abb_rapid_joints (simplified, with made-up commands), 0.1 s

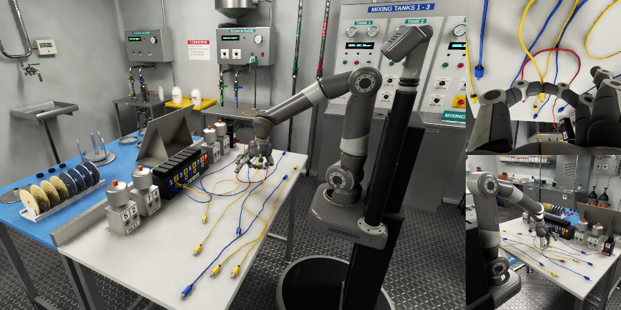R joints 21 -7 27 130 -30 55 -20, 457 -17 63, 20 -23 -95, 92 37 10, 0, tips 0 -15 158, 30 97 175, 0 8 160, -30 97 175. Torso joints 599. Base. Camera 48 1048 668, 41 -81 -42, -90 -45 -2
MoveAbsJ [21.1,-6.9,27.2,130.2,-30.3,54.8,-19.6], v10, fine, tool0;
g_MoveTo 0.0;
Set_thumb [0.0,-14.5,157.7];
Set_index [30.3,96.5,175.3];
Set_middle [0.0,8.0,160.3];
Set_ring [-30.3,96.6,175.3];
Set_torso [599.0];
Set_base [0.0,0.0,0.0];

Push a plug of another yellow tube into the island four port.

MoveAbsJ [19.2,-5.9,26.9,129.1,-27.0,51.7,-25.9], v200, fine, tool0;
g_MoveTo 0.3;
Set_thumb [0.0,-9.8,154.9];
Set_index [30.3,94.7,176.4];
Set_middle [0.0,0.8,156.0];
Set_ring [-30.3,95.6,175.6];
Set_base [0.1,0.0,0.0];
